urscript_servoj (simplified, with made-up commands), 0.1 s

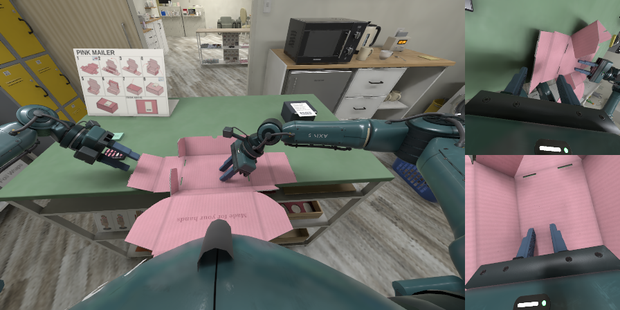R joints 82 36 -98 104 -79 45 -32, 430 0 878, -1 63 -78, 100 2 1, 30. L joints 52 65 -48 89 -65 83 17, 459 293 926, 0 -67 -75, -1 -75 67, 60. Torso joints 358. Base. Head -4 45. Camera 108 -6 1288, 70 -5 -71, -7 -100 0
right: servoj([1.4394, 0.6366, -1.7056, 1.8137, -1.3816, 0.7836, -0.5670])
right: rq_move(185)
left: servoj([0.9030, 1.1377, -0.8401, 1.5603, -1.1410, 1.4513, 0.2964])
left: rq_move(116)
set_torso([0.358])
set_base([0.000, 0.000, 0.0000])
set_head([-0.0736, 0.7922])

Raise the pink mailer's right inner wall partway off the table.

right: servoj([1.4272, 0.6237, -1.7219, 1.7982, -1.4013, 0.7764, -0.5627])
left: servoj([0.8665, 1.1217, -0.8385, 1.5317, -1.1113, 1.4241, 0.2533])
set_base([0.000, 0.000, 0.0003])
